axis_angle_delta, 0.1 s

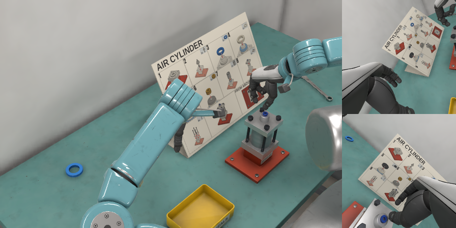R 543 -103 196, 0 0 -100, 99 17 0, 10, tips 15 29 124, 15 64 126, 6 44 72. L 526 191 231, 0 0 -100, -96 28 0, 63, tips 15 -8 125, 21 -86 126, 4 -86 126. Base. Camera -159 617 1005, 64 -40 -66, -52 -85 0

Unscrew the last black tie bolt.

right position: 0.3 -0.9 0.0; rotation: 0.00 0.00 -1.00 28.5; gripper: 1.0; thumb: 0.0 0.0 0.0; index: 0.0 0.0 0.0; middle: 0.0 0.0 0.1
left position: 0.0 0.0 0.0; gripper: 6.4; thumb: 0.0 0.0 0.0; index: 0.0 0.0 0.0; middle: 0.0 0.1 -0.1
base: 0.0 0.0 0.0
